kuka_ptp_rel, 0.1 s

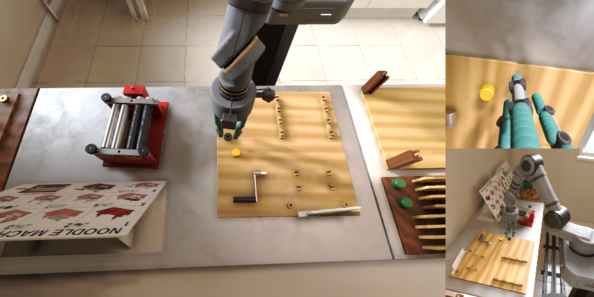R joints 19 9 34 125 -6 25 5, 476 -197 64, 0 0 -100, -64 -77 0, 37. Torso joints 767. Base. Camera 763 -239 632, -37 3 -93, 4 100 2

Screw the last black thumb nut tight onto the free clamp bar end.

PTP_REL {A1 -0.15, A2 0.23, A3 1.77, A4 0.17, A5 0.53, A6 -2.26, A7 0.55}
